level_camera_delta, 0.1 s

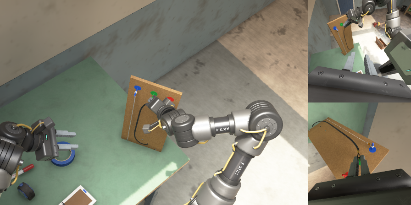R 166 1238 781, -28 62 73, -75 -62 24, 8. L -96 1119 544, 75 58 31, 27 17 -95, 28. Base. Camera 1698, 12 84 53, 99 -14 0

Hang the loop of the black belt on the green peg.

R502500503500500500492 L500500500 B500500500
